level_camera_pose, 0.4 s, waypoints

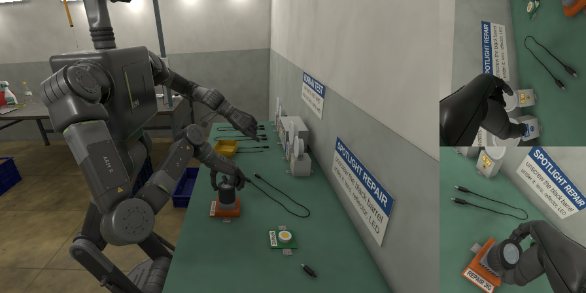R -6 487 719, 0 100 0, 100 0 5, 61, tips 15 10 124, 24 85 126, 6 87 125, -10 41 65, -21 39 59. L 110 414 969, 55 77 32, -51 0 86, 41, tips 15 -8 125, 15 -85 125, 6 -44 74, -10 -40 66, -21 -39 60. Base. Camera 587, -3 42 91, 100 6 0
R499622430500600500600500505061t500500500i500500500m500500500r500500500l500500500 L527604492555577532449500586041t500500500i500500500m500500500r500500500l500500500 B500500500

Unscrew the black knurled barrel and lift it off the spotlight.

R499623430499600500600501504039t500517498i500491500m500490500r500500499l500500499 L527604492555577532449500586040t500499500m500500501r500501500l500500499
